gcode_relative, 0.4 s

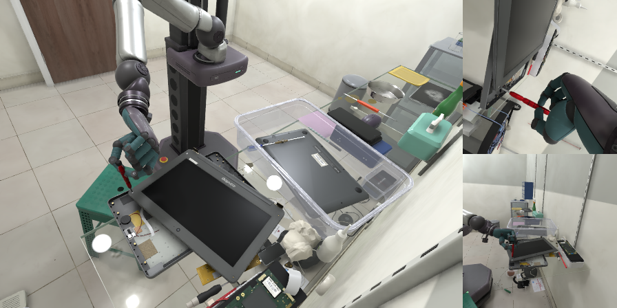R 518 -578 100, 36 -86 -37, 91 41 -6, 0, tips 18 37 107, 19 56 108, 6 45 63, -10 43 56, -22 42 51. Camera 878 -664 503, -48 53 -70, 65 75 12

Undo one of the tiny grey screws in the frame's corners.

G91 G1 X3.0 Y1.0 Z0.2 A-0.3 B-0.5 C9.5 S0.0
